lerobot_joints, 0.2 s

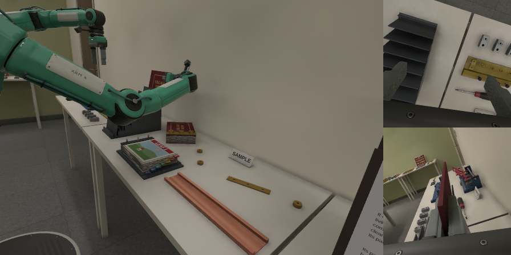R joints 55 14 -28 54 -64 71 -65, 787 -52 302, 11 99 0, 97 -11 -21, 5. L joints 111 45 -99 108 106 -92 62, 543 199 363, 0 0 -100, 0 100 0, 110. Torso joints 691. Base. Camera 97 -930 395, 69 66 -31, 71 -71 6
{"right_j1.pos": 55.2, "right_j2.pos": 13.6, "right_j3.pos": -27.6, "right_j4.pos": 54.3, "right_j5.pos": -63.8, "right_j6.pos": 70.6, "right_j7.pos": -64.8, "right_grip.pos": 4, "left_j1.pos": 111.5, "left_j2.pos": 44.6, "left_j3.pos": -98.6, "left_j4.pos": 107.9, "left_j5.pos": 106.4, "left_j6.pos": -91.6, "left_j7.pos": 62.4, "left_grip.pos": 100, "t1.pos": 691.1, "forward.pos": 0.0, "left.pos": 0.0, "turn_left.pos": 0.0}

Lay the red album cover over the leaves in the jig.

{"right_j1.pos": 53.8, "right_j2.pos": 17.1, "right_j3.pos": -24.1, "right_j4.pos": 55.3, "right_j5.pos": -63.3, "right_j6.pos": 75.0, "right_j7.pos": -64.8, "right_grip.pos": 0, "left_j1.pos": 111.4, "left_j2.pos": 44.6, "left_j3.pos": -98.7, "left_j4.pos": 107.9, "left_j5.pos": 106.2, "left_j6.pos": -91.5, "left_j7.pos": 62.4, "left_grip.pos": 100, "t1.pos": 692.4, "forward.pos": 0.1, "left.pos": 0.0, "turn_left.pos": 0.0}
